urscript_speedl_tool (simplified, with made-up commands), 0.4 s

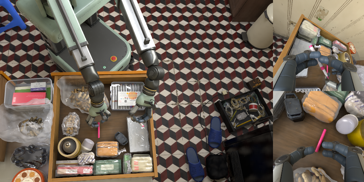R -95 1223 280, 3 89 -45, -85 -22 -48, 17, tips 0 -17 130, 12 16 131, -12 16 131. L 89 1086 261, -27 62 -73, -85 -52 -12, 0, tips 0 8 129, 12 -3 128, -12 -9 131. Camera 1268, 7 93 36, 100 -8 0

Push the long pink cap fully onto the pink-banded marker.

right: speedl(in_tool([-0.003, 0.001, 0.014, 0.00, 0.00, 0.00]), a=5)
right: rq_move(221)
right: set_thumb([0.000, 0.000, 0.000])
right: set_index([0.000, 0.000, 0.000])
right: set_middle([0.000, 0.000, 0.000])
left: speedl(in_tool([0.000, -0.001, 0.000, 0.00, 0.00, 0.00]), a=5)
left: rq_move(255)
left: set_thumb([0.000, 0.000, 0.000])
left: set_index([0.000, 0.000, 0.000])
left: set_middle([0.000, 0.000, 0.000])
